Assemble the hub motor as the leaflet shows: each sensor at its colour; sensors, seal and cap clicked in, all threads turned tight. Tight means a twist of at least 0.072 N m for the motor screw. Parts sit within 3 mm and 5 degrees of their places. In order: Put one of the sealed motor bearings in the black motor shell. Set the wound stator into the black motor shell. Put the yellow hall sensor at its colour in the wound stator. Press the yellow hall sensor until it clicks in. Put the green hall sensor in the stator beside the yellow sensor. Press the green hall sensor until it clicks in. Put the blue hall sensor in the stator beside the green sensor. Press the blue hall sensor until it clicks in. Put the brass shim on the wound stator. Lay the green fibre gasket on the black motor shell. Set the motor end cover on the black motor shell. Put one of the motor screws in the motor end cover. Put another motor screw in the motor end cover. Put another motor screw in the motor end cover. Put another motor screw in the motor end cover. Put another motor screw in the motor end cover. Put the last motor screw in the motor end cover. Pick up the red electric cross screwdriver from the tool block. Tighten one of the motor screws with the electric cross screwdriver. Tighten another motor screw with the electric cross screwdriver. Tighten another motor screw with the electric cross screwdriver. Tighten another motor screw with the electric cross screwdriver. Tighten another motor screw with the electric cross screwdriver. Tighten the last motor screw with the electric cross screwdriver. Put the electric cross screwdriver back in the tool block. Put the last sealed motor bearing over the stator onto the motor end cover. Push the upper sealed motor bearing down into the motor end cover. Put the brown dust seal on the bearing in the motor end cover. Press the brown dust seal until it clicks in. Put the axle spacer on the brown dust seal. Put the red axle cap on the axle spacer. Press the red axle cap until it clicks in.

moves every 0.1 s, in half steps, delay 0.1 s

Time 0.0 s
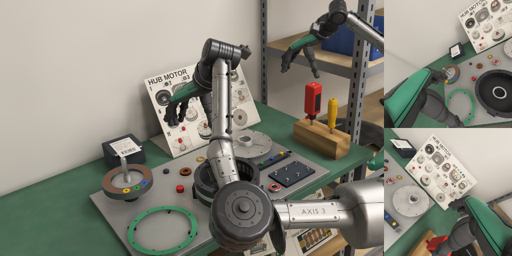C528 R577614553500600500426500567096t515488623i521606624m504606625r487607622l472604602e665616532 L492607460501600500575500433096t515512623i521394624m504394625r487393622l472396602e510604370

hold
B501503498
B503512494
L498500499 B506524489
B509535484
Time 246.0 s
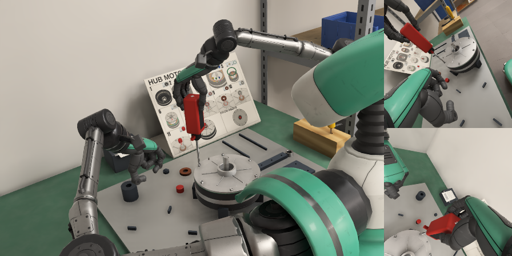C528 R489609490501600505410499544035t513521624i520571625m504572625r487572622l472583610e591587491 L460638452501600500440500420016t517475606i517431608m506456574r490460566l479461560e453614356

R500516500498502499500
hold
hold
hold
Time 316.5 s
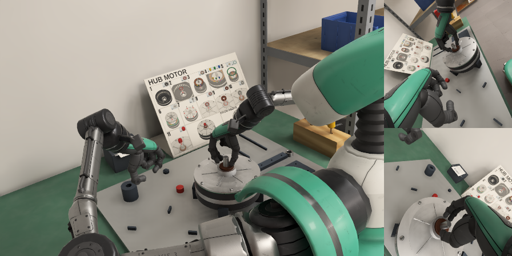C528 R510649482500600500419500558022t515530624i523567625m507566625r490540565l479539559e610614499 L460638452501600500440500420016t517475606i517431608m506456574r490460566l479461560e453614356

Rt500500501i500496501r500500501l500500501
Rt500506499i500498500m500498499r500500499l500500499
R502504501t501514496i499494498m499494497r500500497l501500497
R502510501t500501500i500498500m500499500r500501500l501500500
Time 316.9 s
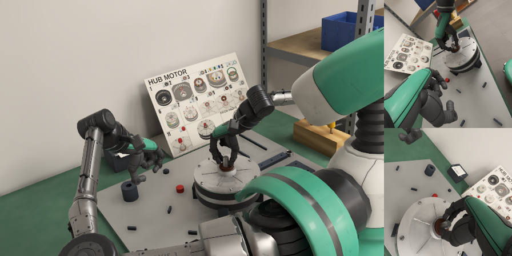C528 R510649482500600500419500558017t515531624i523563625m507563625r490540566l478539559e610614499 L460638452501600500440500420016t517475606i517431608m506456574r490460566l479461560e453614356

R500514500t500497501i500501501m500502501r500500501
R499516502t500497501i501503501
R499520502t500502500i500502500m500499500r500500499l500500499
R499524502r500500497l500500497
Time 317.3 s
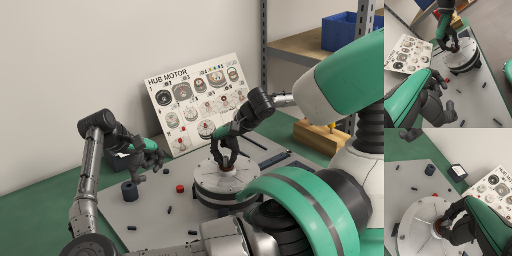C528 R510650482499600500419499558014t515532624i523560625m506562624r490540566l479539560e610615499 L460637452501600500440500420016t517475606i517431608m506456574r490460566l479461560e453614356

R499524502
R499526502r500500497l500500497
R499528502l500501498
Rr500501498
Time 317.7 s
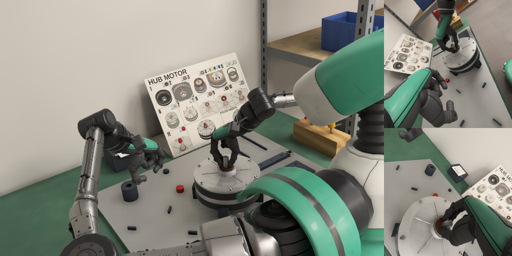C528 R510650482499600500419499558014t515532624i523561624m506561624r490540561l479540555e610615499 L460637452501600500440500420016t517475606i517431608m506456574r490460566l479461560e453614356

Rt501502500
Rr500501499
R500530503
hold
R499528502
Rt501503499i501500500r500501499l500500499
hold
R499530502
Rt501506499i500499500m500498500r500500498l500501499
Rt501510498i500498500m500497499l500501498
R500528503500500497500t501511498i499497500m500496499r500501497
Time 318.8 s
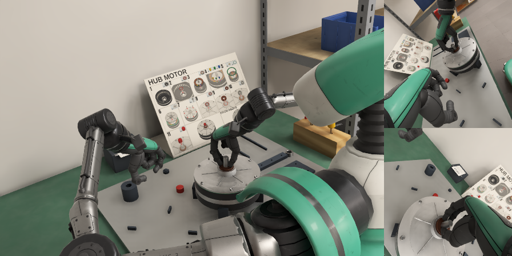C528 R510650482499600500419499558013t515532623i523561624m506559624r490542559l478541553e610615499 L460637452501600500440501420016t517475606i517431608m506456574r490460566l479461560e453614356

Rm500498499l500501498
R499524502t501509498i500498500m500499500
R500502503t501504499i500501500m500503500r500499501l501499501
R500478503t501495500i501508500m500510501r500498504l501498504
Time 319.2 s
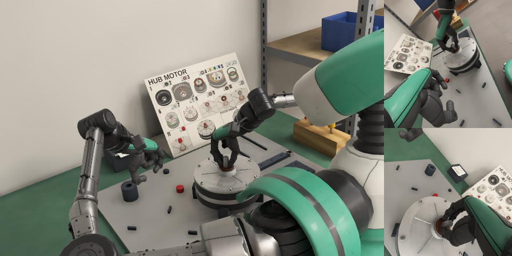C528 R510650482500600500419499558012t515533623i523561625m506559624r490543557l478542551e610615499 L460637451501600500440501420016t517475606i517431608m506456574r490460566l479461560e453614356

R505456507t500487501i500512500m500514501r500498508l501498506
R514448514t500487501l500499504
R537468530500504500500i500506501
R559490551500508500500t500497500r500500502l500500502
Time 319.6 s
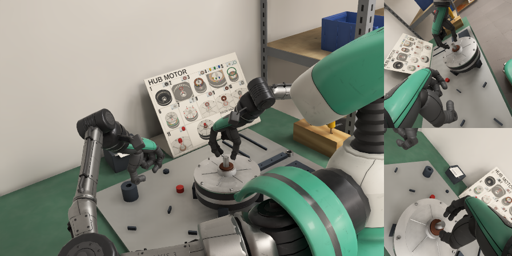C528 R513642486500600500419500559038t515520624i523573625m506573625r490540565l478539557e613612499 L460637452501600500440501420016t517475606i517431608m506456574r490460566l479461560e453614356

R575508569500512500500m500501500e587500499
R583520579500514500500e597502492
R585528580500518500500l500500501e595506485
R586532578500518497500
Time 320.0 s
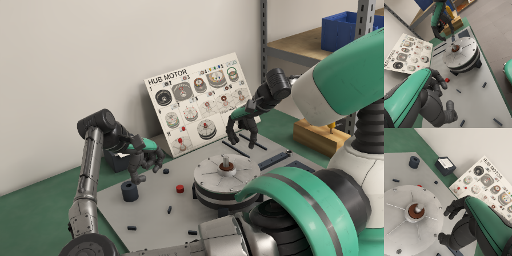C528 R528645500500600500425500566039t515520624i524574626m506574625r490540566l479539559e633613498 L460638452501600500440501420016t517475606i517431608m506456574r490460566l479461560e453614356

R584536577500520497500
R583540576500520500500
R583546576500518500500
R581548574501518498500
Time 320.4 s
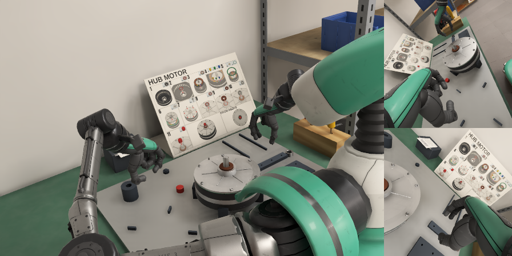C528 R546653516500600500435500576039t515520624i524574626m506574625r490540566l478539559e649615491 L460638452501600500440501420016t517475606i517431608m506456574r490460566l479461560e453614355

R577552571501516498500
R569554564500512500500
R555554553500508500500
R541550539
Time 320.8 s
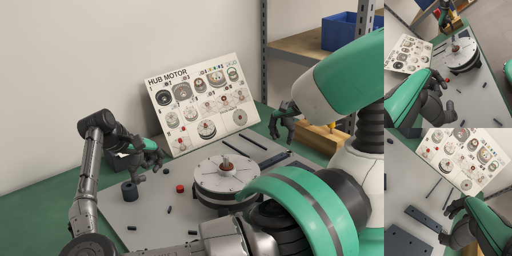C528 R563665532501600500444501583039t515520624i524574626m506574625r490540566l478539559e659616486 L460638452501600500440501420016t517475606i517431608m506456574r490460566l479461560e453614355

R523542522
R511532509
R502516501
hold
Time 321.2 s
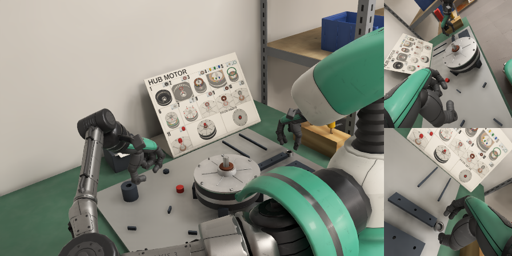C528 R566672535501600500444501583039t515520624i524574626m506574625r490540566l478539559e660617485 L460638452501600500440500420016t517475606i517431608m506456574r490460566l479461560e453614356

hold
hold
R500514497
R500530497
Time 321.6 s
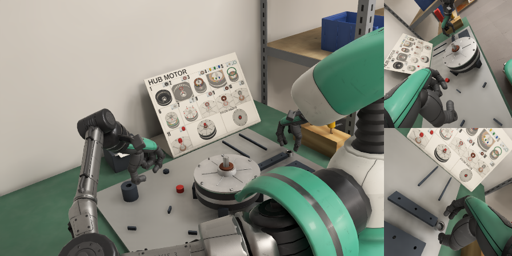C528 R566673535501600500444501583039t515520624i524574626m506574625r490540566l478539559e660617485 L460638452501600500440500420016t517475606i517431608m506456574r490460566l479461560e453614356

R501534498
R500526500e499498502
R500514500
R500504500502500501500
